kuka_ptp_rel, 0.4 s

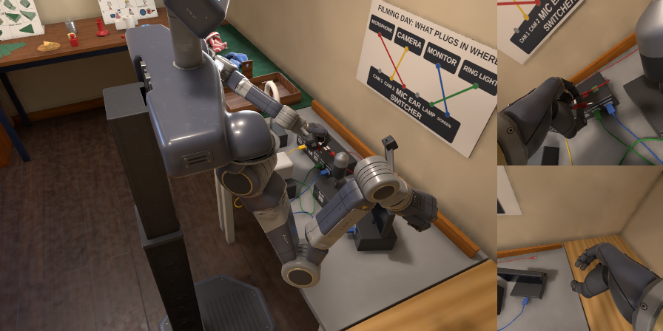R joints 43 32 -10 123 25 -111 30, 443 -329 363, 24 35 -90, 82 -57 0, 29, tips 15 25 124, 23 69 126, 6 69 125, -10 40 66, -21 39 60. L joints 53 64 -115 97 9 -56 85, 529 195 136, 17 2 -98, -98 -10 -17, 0, tips 17 -36 105, 21 -56 109, 7 -44 63, -10 -42 56, -22 -42 51. Torso joints 732. Base. Camera -101 -713 1011, 26 70 -67, 93 -36 -1

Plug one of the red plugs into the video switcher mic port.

R: PTP_REL {A1 0.02, A2 0.04, A3 0.03, A4 0.07, A5 0.05, A6 -0.09, A7 0.02}
L: PTP_REL {A1 -3.39, A2 -4.51, A3 6.33, A4 -1.01, A5 1.54, A6 -13.71, A7 6.78}
L: SET_index({index_x 0.3, index_y 0.9, index_z -1.0})
L: SET_middle({middle_x 0.0, middle_y -0.9, middle_z -1.0})
L: SET_little({little_x -0.4, little_y 0.0, little_z -1.1})
